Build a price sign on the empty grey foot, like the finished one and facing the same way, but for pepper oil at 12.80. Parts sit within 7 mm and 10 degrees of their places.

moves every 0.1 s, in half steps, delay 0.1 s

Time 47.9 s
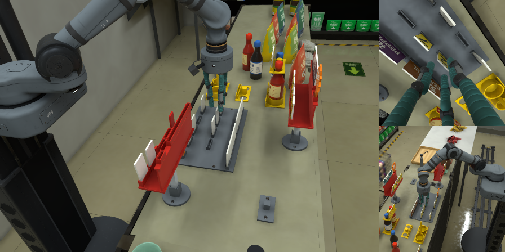C537 R514643467500600500404500529033e469536450

R500540500
R500522500
hold
hold
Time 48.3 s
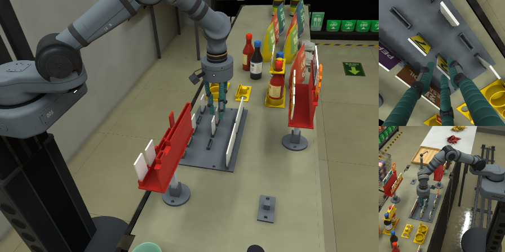C537 R514649467500600500404500529033e471538451

R500498500500500500468
R500500500
hold
hold
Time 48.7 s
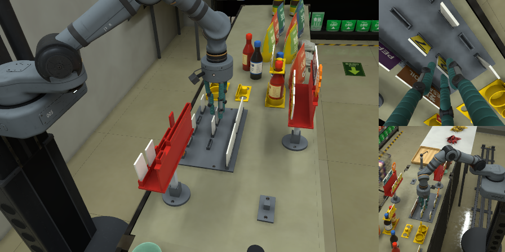C537 R514649467500600500404500529017e471538451

hold
hold
hold
hold
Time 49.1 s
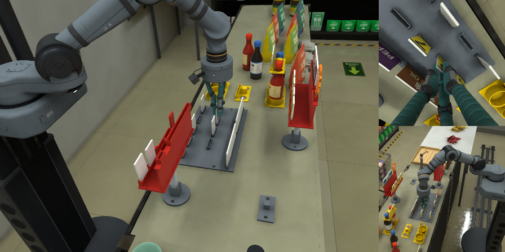C537 R514649467500600500404500529009e471538451

hold
hold
hold
hold
R497476501
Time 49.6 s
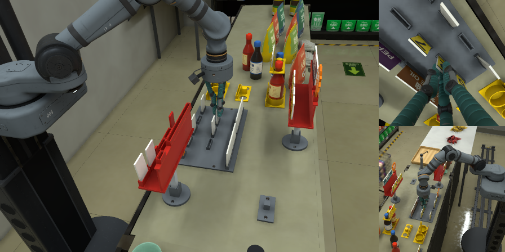C537 R514649467500600500404500529008e471538451

R492450498
R472436489
R449434476
R435436460
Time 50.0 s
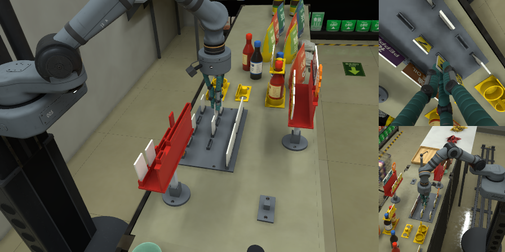C537 R510638466501600500404501528008e463528447

R427440448
R429444440
R431448434
R432450428
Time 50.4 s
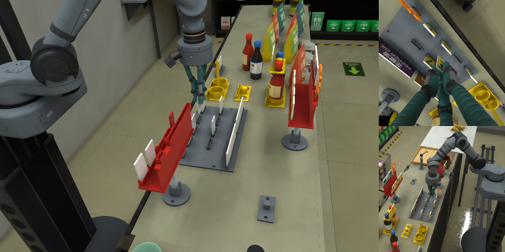C537 R495625454502600500404501529008e449514436

R434450424
R437452422
R440454421500502504500
R445456416
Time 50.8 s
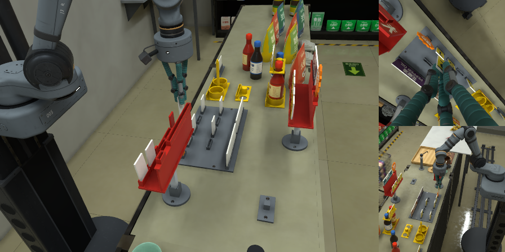C537 R480614436501600501404501529008e433506424

R449456412
R452458409
R458462407
R467466402
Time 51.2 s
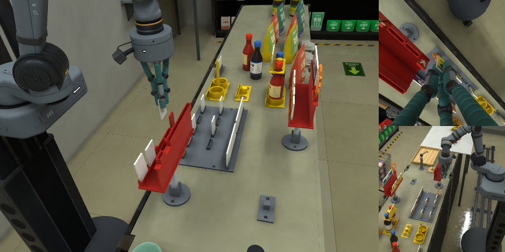C537 R471606419500600501404500529008e418502413

R476470400
R495478407
R513492420
R532506447
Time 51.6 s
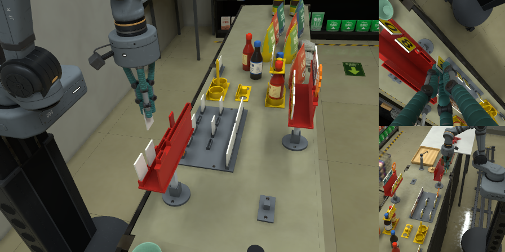C537 R468600397499600501404499529008e416502405

R540514472
R527510490
hold
hold
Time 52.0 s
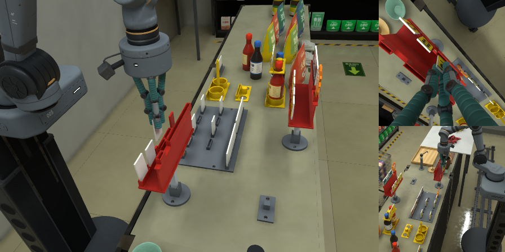C537 R474602393499600500404499529008e421504403

hold
R498516499501502498500
R498530499
R498530499501500498500
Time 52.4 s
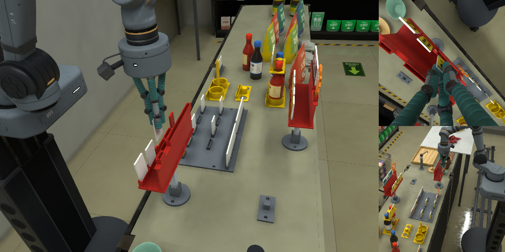C537 R473604393500600500405500530008e422504403

R500522500
R500518500
R500518500
R500516500
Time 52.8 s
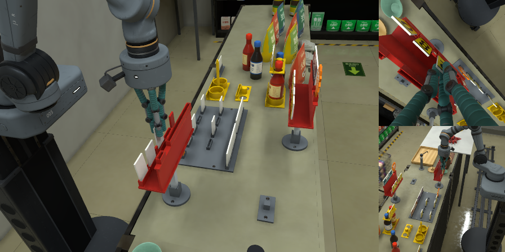C537 R473610393501600501405500530008e424505402

R503514499
R501510498
hold
hold
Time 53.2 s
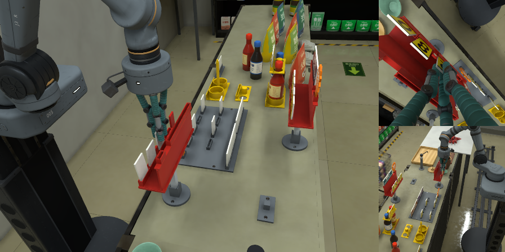C537 R473612393501600501405500530008e425505402

hold
R499498502500500500524
hold
R500500500
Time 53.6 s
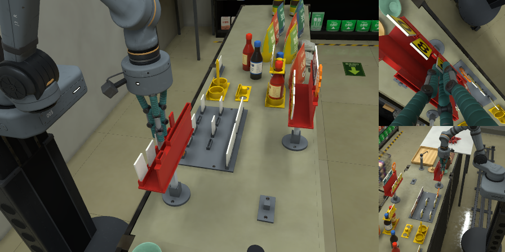C537 R473611393501600501405501530015e425505402

hold
hold
hold
R500492500
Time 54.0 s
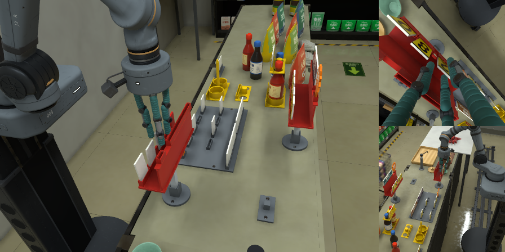C537 R473612393501600501405501530033e425505402

R500470500
R503450508
R509444528
R516454554
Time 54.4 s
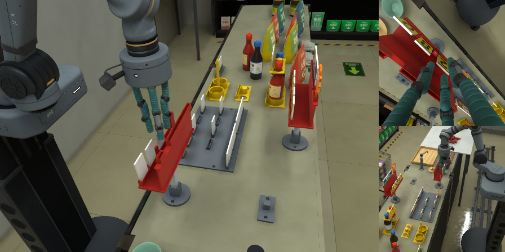C537 R473604394501600501405501530033e421504404

R526472581
R532492597
R532512601
R529530598
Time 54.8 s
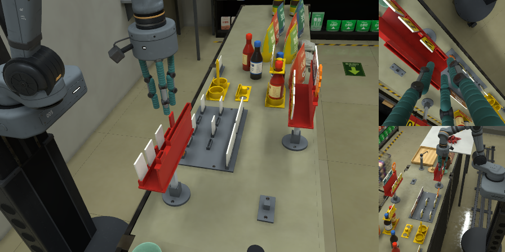C537 R480600415501600500405501530033e425504413

R527550588500498500500
R523568577
R520580565
R516590554500500500500
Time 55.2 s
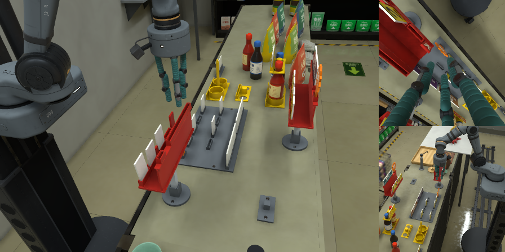C537 R484611430500600500404500529033e437507423

R513596542
R512598535
R511590527
R507572519
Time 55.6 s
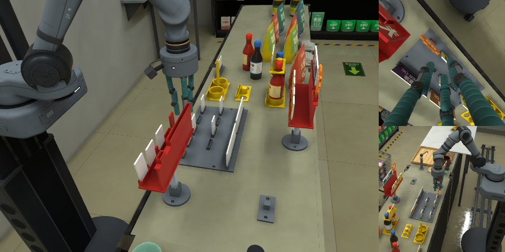C537 R488634440499600499404499529033e451516430

R503536508
R500510500
hold
hold
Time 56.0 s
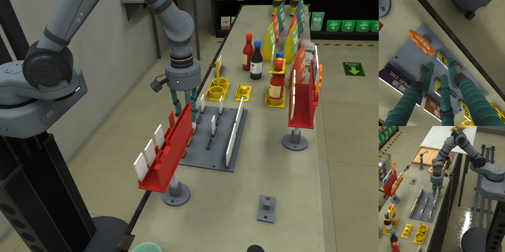C537 R488639441500600500404500529033e454518432

hold
R502520501
R502538501
R502548501
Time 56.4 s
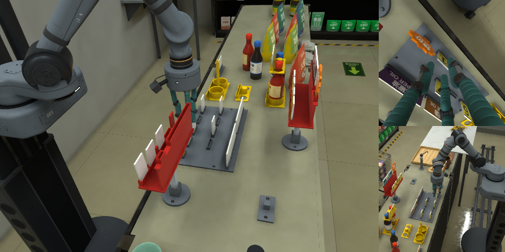C537 R488642441500600500404500529033e456521432

R502544501
R500526500
hold
hold
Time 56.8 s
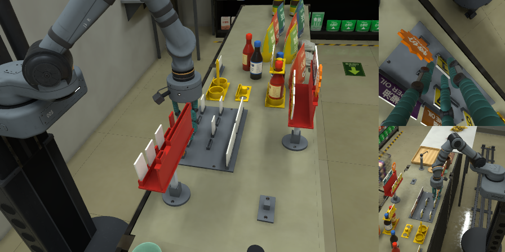C537 R488649442500600500404500529033e460524433

R500500500500498500468
hold
R500500500500500500500
hold
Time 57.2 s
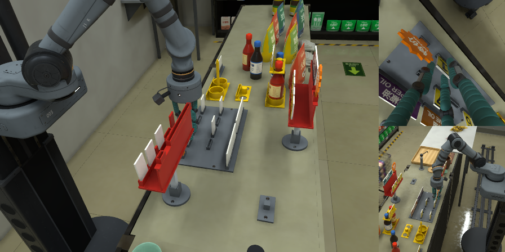C537 R488649442500600500404500528020e460524433

hold
hold
hold
hold
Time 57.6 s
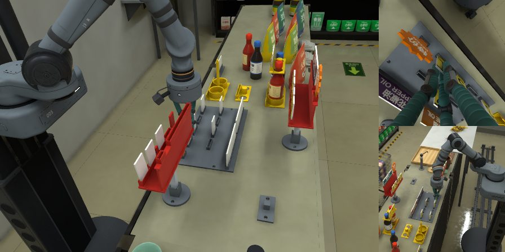C537 R488649442500600500404500529009e460524433

hold
hold
R499476502
R495450502
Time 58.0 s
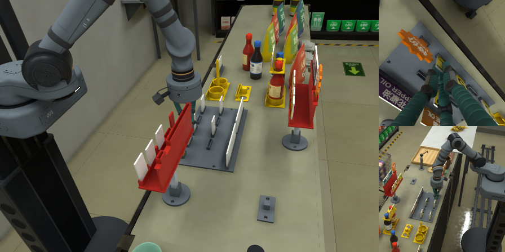C537 R488647442500600500404500529008e459523433

R477434502
R455430501
R442426488
R439424469
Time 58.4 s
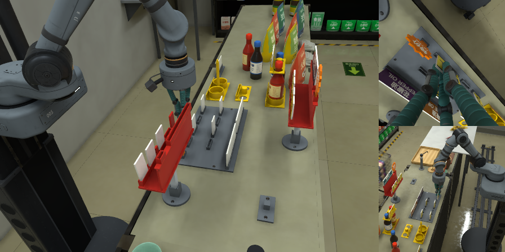C537 R480632441501600500404501529008e445512430

R443424451
R451426439
R463428429
R472432423
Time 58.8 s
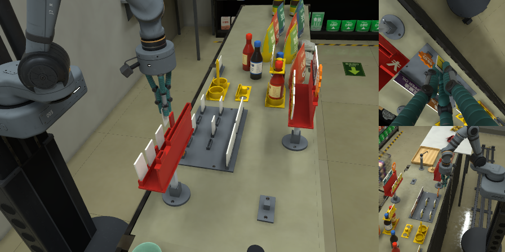C537 R471618431501600500404501528008e426504419

R487436416499502502500
R499442413
R516458419
R532478433499500502500
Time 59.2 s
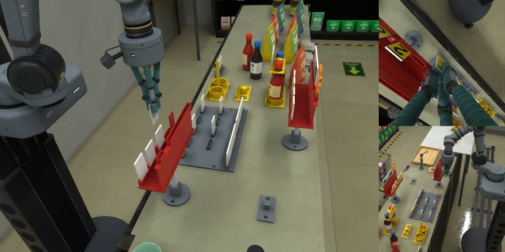C537 R469604411501600501404500529008e417502410

R543500456
R543512474
R527510489
hold
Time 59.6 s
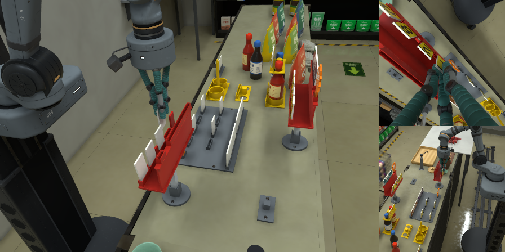C537 R477605405499600500404499529008e425504408

hold
hold
R500502500
hold
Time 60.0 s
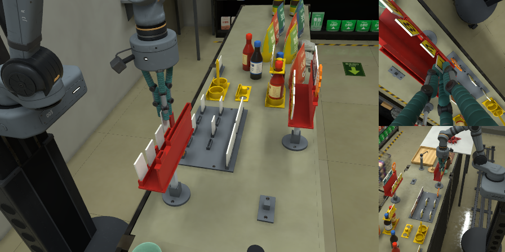C537 R477604405500600500404500529008e425504408

hold
hold
hold
hold
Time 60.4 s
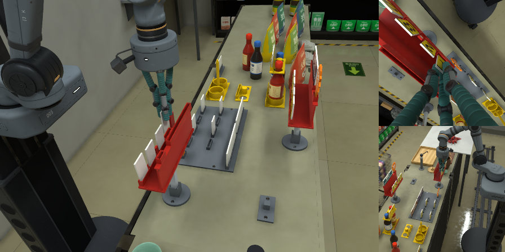C537 R477605405500600500404500529008e425504408

hold
hold
R499506502500502500500
R501514503498502499500
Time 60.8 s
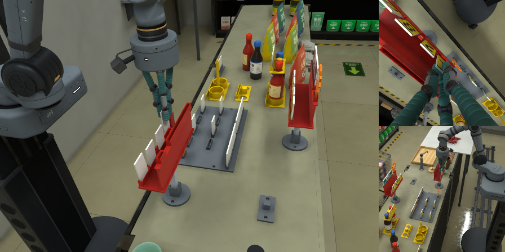C537 R477605405500600500404500529008e425504408

R501518503
R499516502
R500514500
R500516500
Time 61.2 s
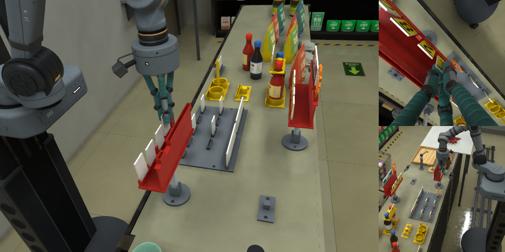C537 R477608405500600499405501530008e426505408

R500516500
R501514498
R501508498
hold
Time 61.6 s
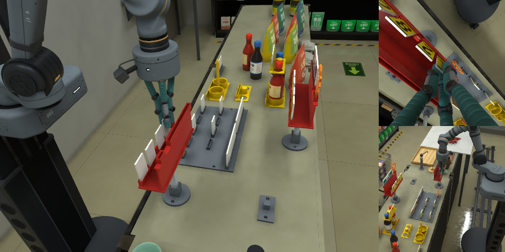C537 R477611405500600499405500530008e428505408

R500500500
hold
R500500500500500500524
hold
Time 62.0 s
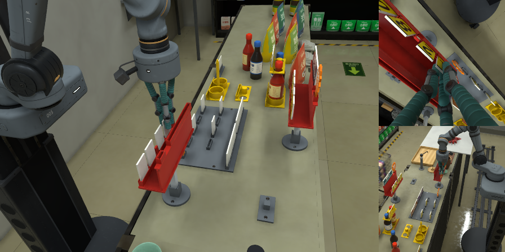C537 R477612405500600499405501530009e428505408

hold
hold
hold
hold
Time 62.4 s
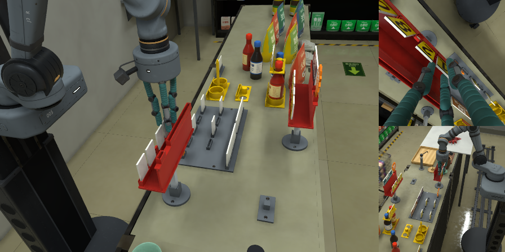C537 R477612405500600499405501530033e428505408

hold
R500484500
R499464502
R498450513
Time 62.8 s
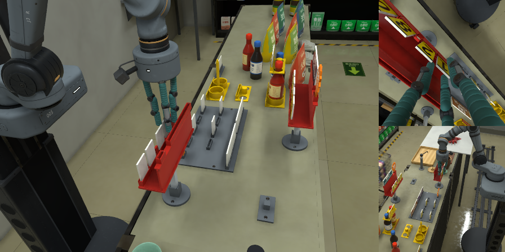C537 R477609405500600499405501530033e426504408

R497450530
R498464555492500503500
R498486579486500507500
R502512589483498508500
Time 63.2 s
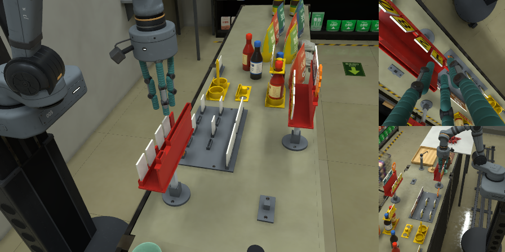C537 R476600416499600494405501530033e424503415

R504538586481498507500
R509560566481500507500
R515576547482500505500
R523586526482498505500
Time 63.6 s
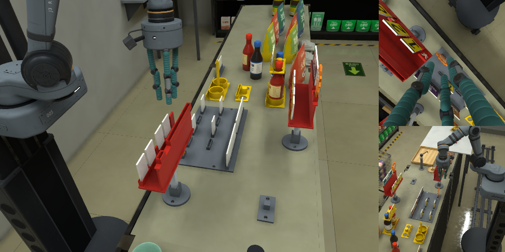C537 R478612431494598480405500530033e437507430

R527592508484498506500
R529586496488498503500
R527574489493500501500
R518548491
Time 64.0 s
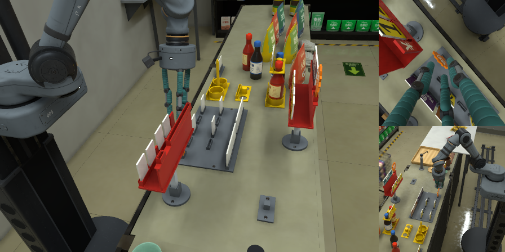C537 R484630431490595470404499529032e453517439

R507520494
hold
hold
hold
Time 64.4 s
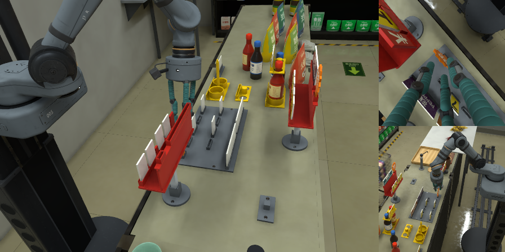C537 R485633431491595471404500529033e455519439

hold
hold
hold
hold
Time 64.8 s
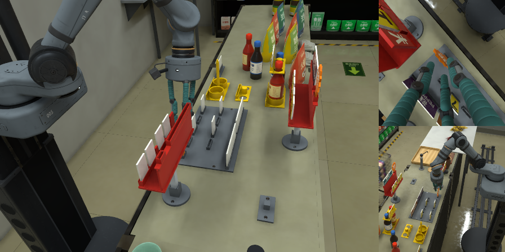C537 R485633431491595471404500529033e455519439

hold
hold
hold
hold
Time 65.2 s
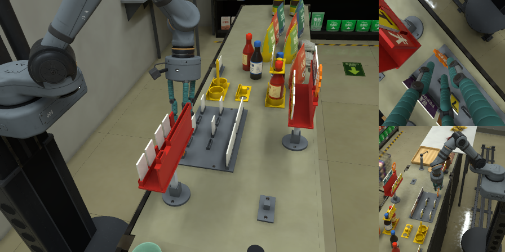C537 R485633431491595471404500529033e455519439

R499520493
R496542485
R495552482
R496548485
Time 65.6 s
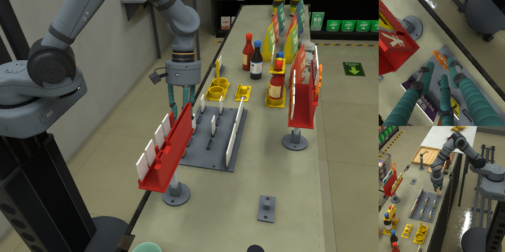C537 R484640428491595471404500529033e458522438

R495530491
hold
hold
R500498500500498500468
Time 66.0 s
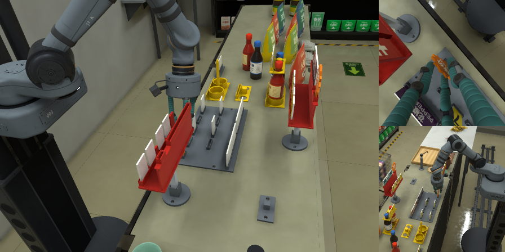C537 R484644427491595471404500529033e460524438

hold
R500500500500500500500
hold
hold
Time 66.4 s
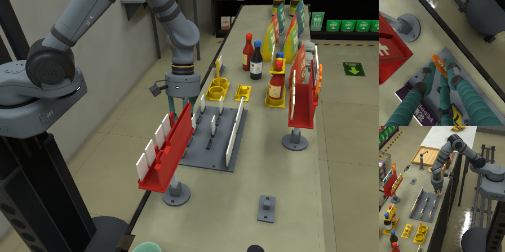C537 R484644427491595471404500528013e460524438

hold
hold
hold
hold
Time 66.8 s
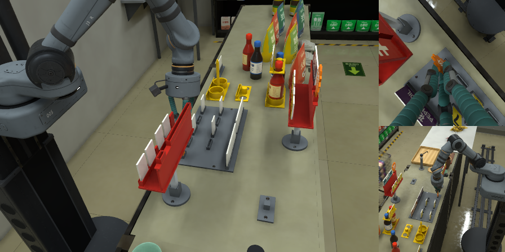C537 R484644427491595471404500528009e460524438

hold
hold
hold
R500476500
